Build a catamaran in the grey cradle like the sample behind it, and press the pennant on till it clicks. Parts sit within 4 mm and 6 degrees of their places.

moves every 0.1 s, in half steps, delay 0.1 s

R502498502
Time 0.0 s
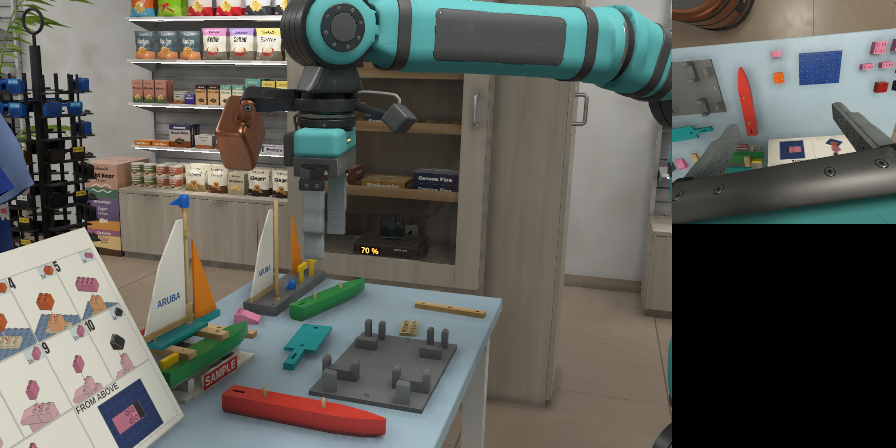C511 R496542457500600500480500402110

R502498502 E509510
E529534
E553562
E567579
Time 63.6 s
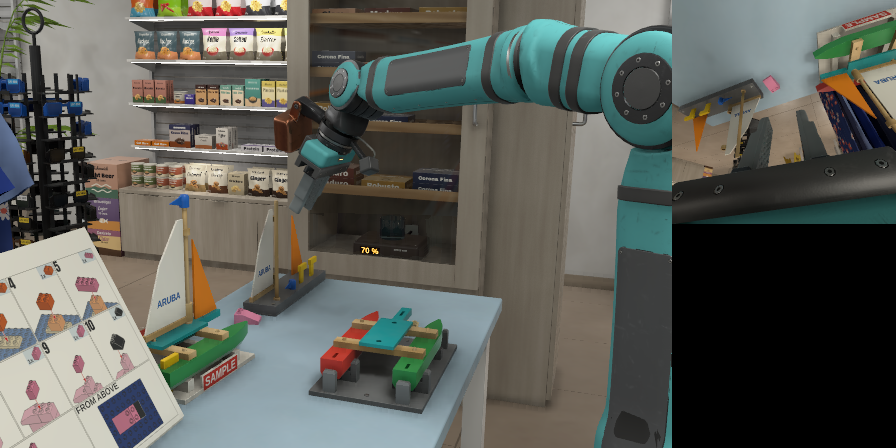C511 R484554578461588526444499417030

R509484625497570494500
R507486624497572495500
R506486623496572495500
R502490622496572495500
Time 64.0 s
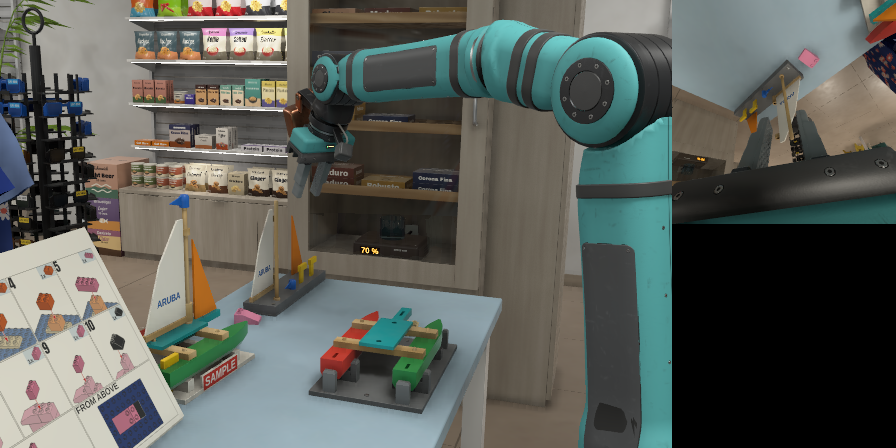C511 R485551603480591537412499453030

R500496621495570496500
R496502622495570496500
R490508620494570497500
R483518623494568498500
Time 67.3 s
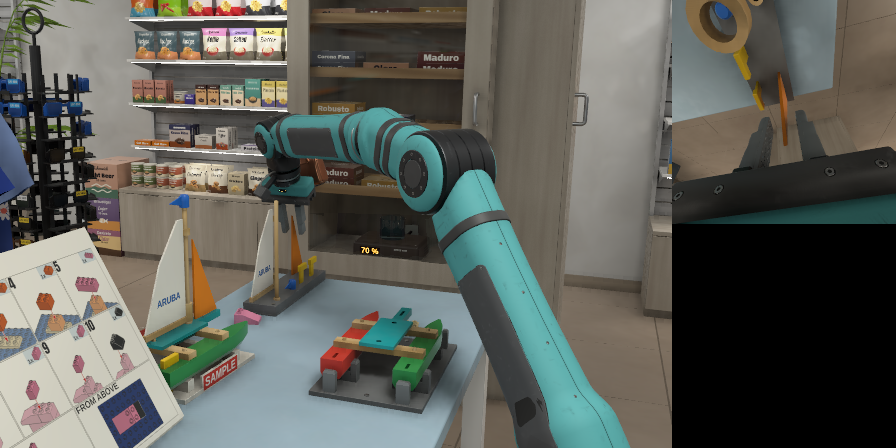C511 R476586662512594532406500534003

R502496499
R504488498
R504472498
R503456496
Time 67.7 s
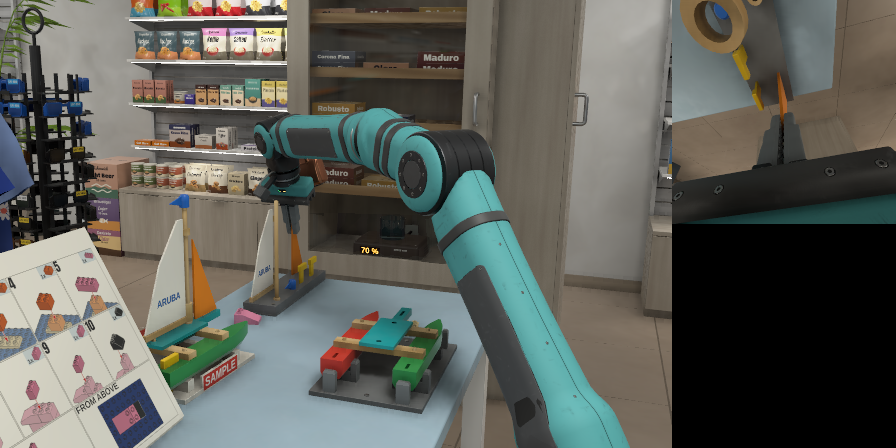C511 R476584662512594532406500534003

R501448497
R501456497
R501474497
hold
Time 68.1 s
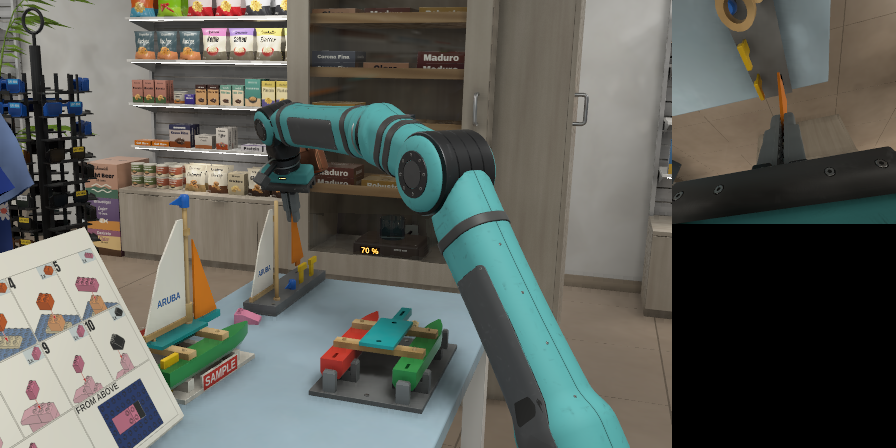C511 R476578662512594532406500534003

hold
hold
R503486496
R506472490
R514452470
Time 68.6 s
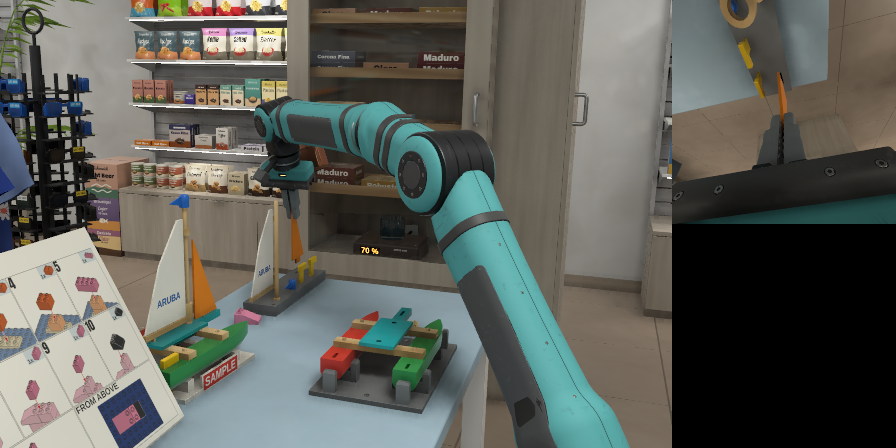C511 R476576662512594532406500534003

R525438447
R538424420
R548422399
R555434384
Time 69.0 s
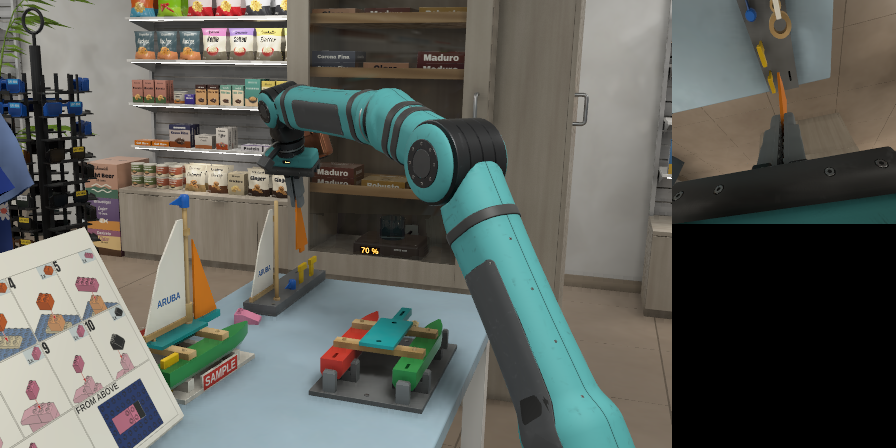C511 R482564650512594532406500534003

R559450373
R561470368
R563482364
R563494364
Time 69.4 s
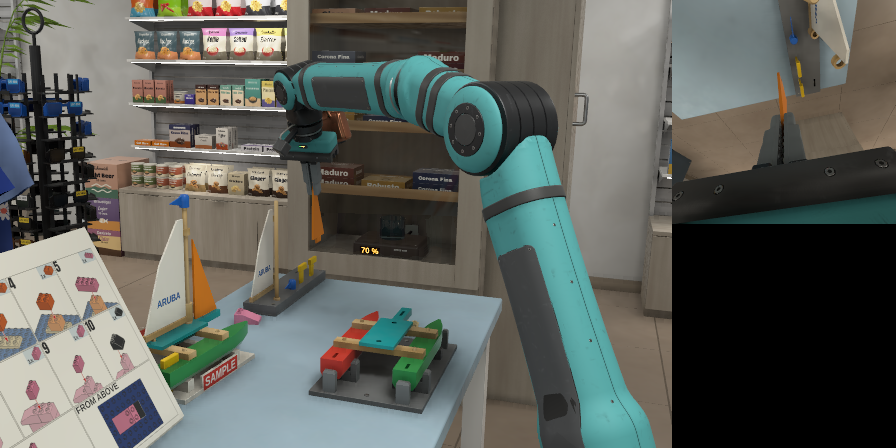C511 R491558630512594532406500534003

R563500364
R561506365
R563508364
R563510364
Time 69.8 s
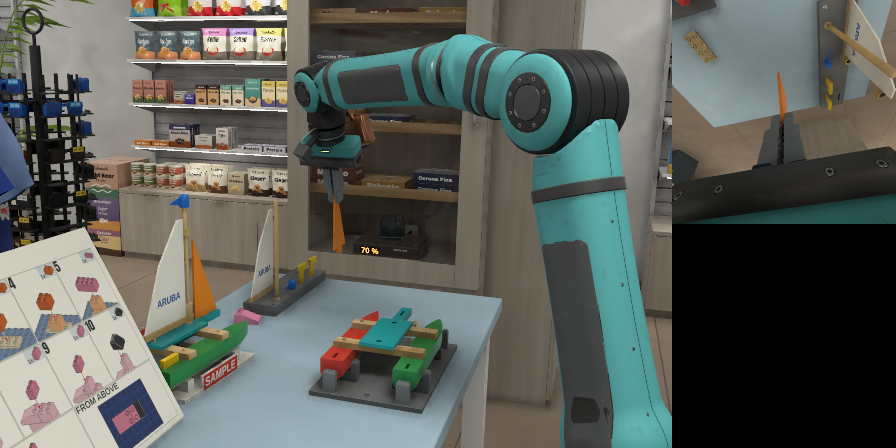C511 R502559607512594532406500534003

R563510364
R564508366
R564508366499500498500
R563506364
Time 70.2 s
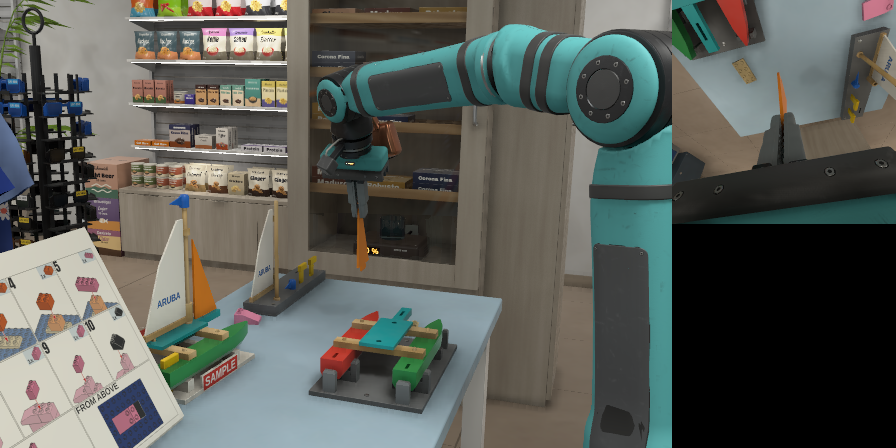C511 R513561583512594532406500534003

R560508368
R554512382
R546520405
R529526438
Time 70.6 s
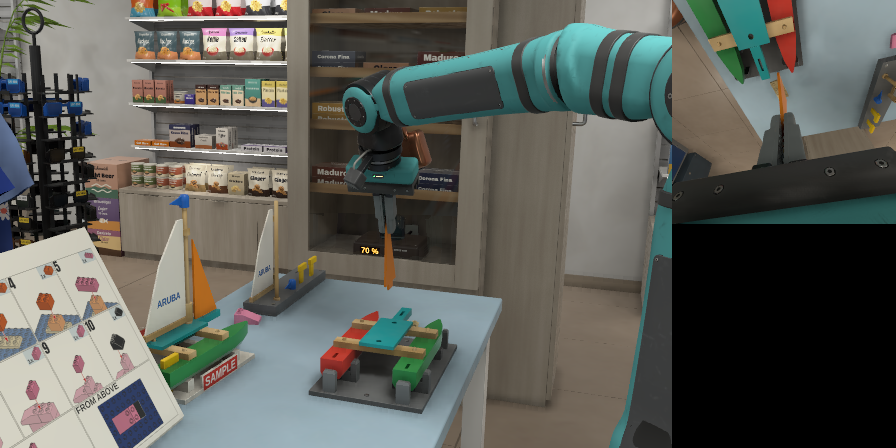C511 R524564559512594532406501534003

R513528469
R503520489
hold
hold
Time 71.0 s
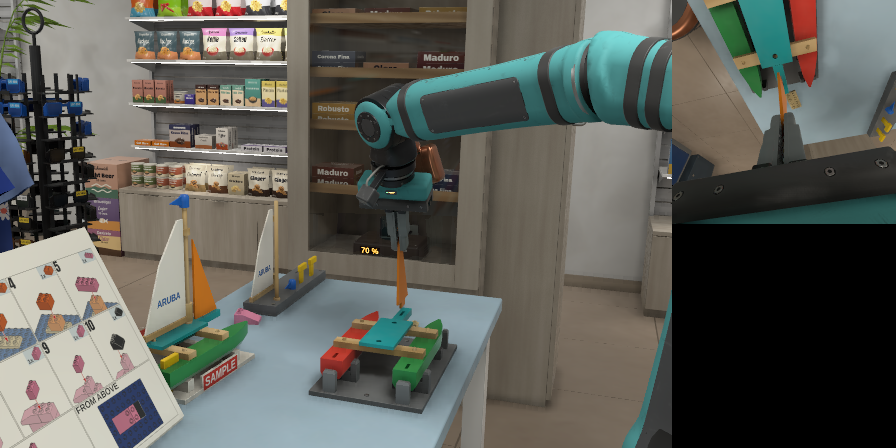C511 R526568555513594532406501534003

hold
R502498499
R503500501
R503502501
R504506500
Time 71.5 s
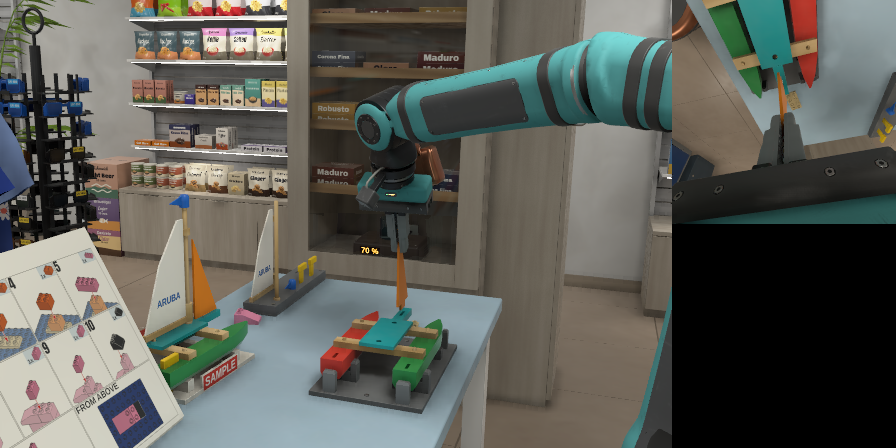C511 R526568555512594532406501534003

R504508498
R502510499
R502510499
R502510499
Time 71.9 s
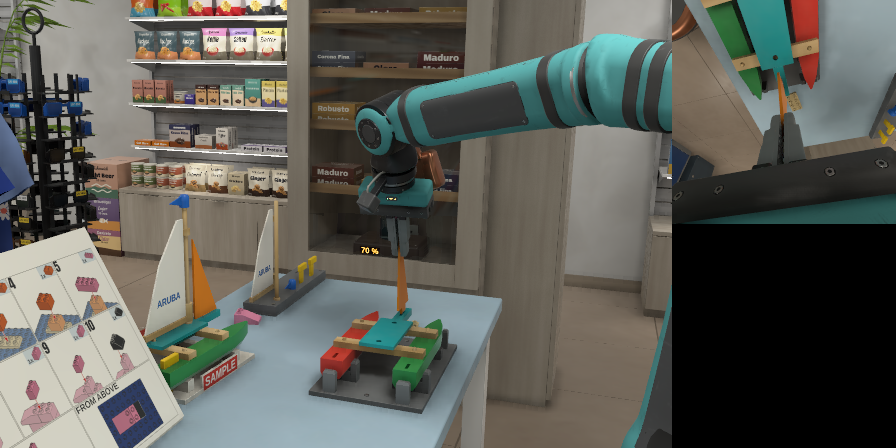C511 R526571555512594532406501534003

R501510497
R501510497
R501510497
R502506499
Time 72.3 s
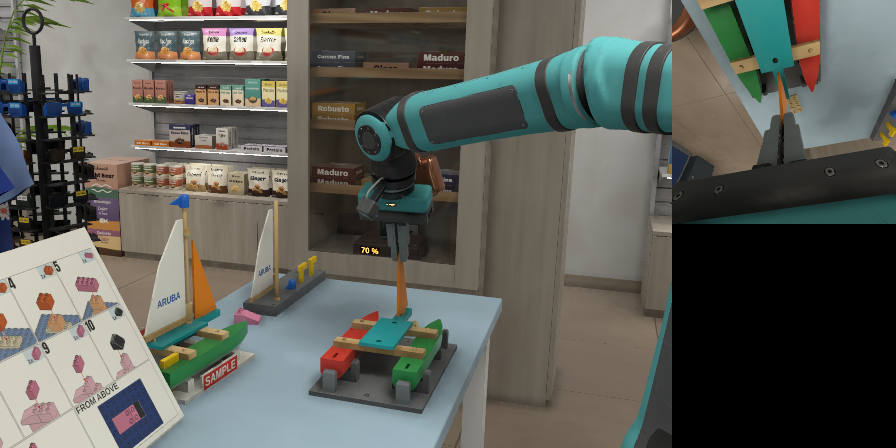C511 R526573555512594532406501534003

hold
hold
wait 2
R501498497500500500517
hold
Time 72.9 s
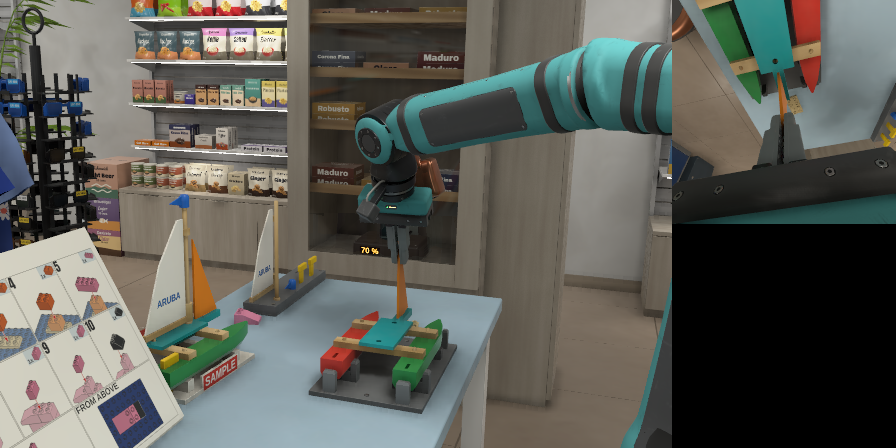C511 R526573555512594532406501534004

hold
hold
hold
hold
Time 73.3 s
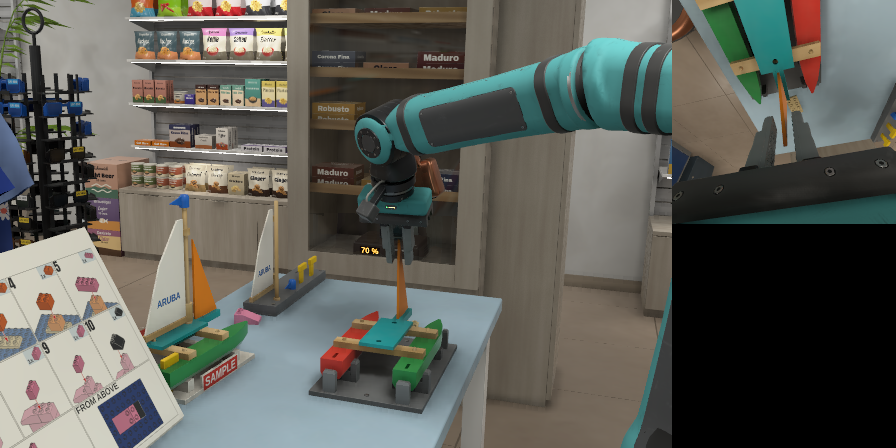C511 R526573555513594532406501534020

R500486496
R497472490
R493446486
R486422485502500499500
